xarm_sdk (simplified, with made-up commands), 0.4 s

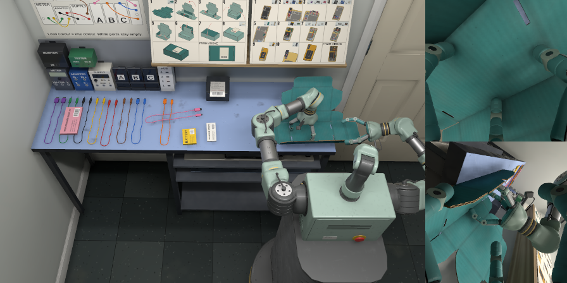R 481 -153 884, 4 94 -34, 2 34 94, 113, tips 0 -65 146, 56 32 146, -56 32 146. L 562 24 817, 0 -1 -100, 10 100 -1, 104, tips 0 58 146, 55 -32 146, -51 -29 146. Base. Camera -622 443 2421, 57 1 -82, 1 -100 -1
right.set_servo_cartesian([481.4, -152.7, 884.4, 109.9, -0.1, 177.5])
right.set_gripper_position(676)
right.move_thumb(0.0, -65.0, 146.5)
right.move_index(55.9, 31.9, 146.4)
right.move_middle(-55.6, 32.0, 146.4)
left.set_servo_cartesian([561.9, 23.5, 816.8, -179.7, 0.2, 174.4])
left.set_gripper_position(623)
left.move_thumb(0.0, 57.8, 146.5)
left.move_index(55.4, -32.0, 146.3)
left.move_middle(-50.6, -29.2, 146.3)
base.move(0.0, 0.0, 0.0)

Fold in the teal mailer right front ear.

right.set_servo_cartesian([520.8, -119.9, 898.7, 110.0, -0.1, 177.3])
right.set_gripper_position(678)
right.move_thumb(0.0, -65.1, 146.4)
right.move_index(56.6, 32.0, 146.3)
right.move_middle(-56.0, 32.1, 146.3)
left.set_servo_cartesian([559.5, 25.4, 804.2, -180.1, 0.0, 174.5])
left.set_gripper_position(512)
left.move_thumb(0.0, 56.7, 146.5)
left.move_index(50.7, -30.4, 147.4)
left.move_middle(-40.6, -22.9, 146.7)
base.move(0.0, 0.1, 0.0)
